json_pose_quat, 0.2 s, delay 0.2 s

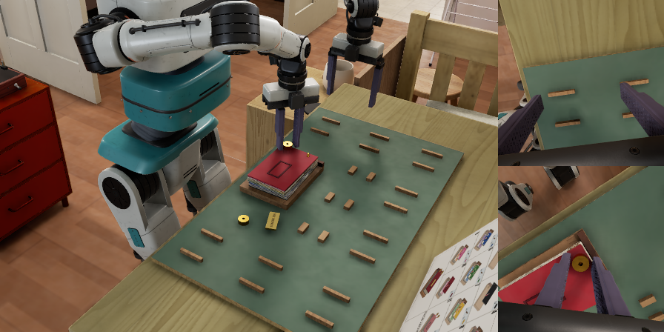R 325 75 76, 0 0 -100, 65 76 0, 32. L 375 343 106, 0 0 -100, 100 -1 0, 117. Base. Camera 863 -970 844, -43 69 -58, 84 54 1
{"right": {"position": [0.325, 0.075, 0.076], "rotation": [0.000, 0.345, 0.939, 0.002], "gripper": 0.032}, "left": {"position": [0.375, 0.343, 0.106], "rotation": [0.002, -0.712, -0.703, 0.000], "gripper": 0.117}, "base": [0.000, 0.000, 0.000]}

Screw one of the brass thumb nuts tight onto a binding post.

{"right": {"rotation": [0.000, -0.119, 0.993, -0.001]}, "left": {"position": [0.374, 0.343, 0.105]}}
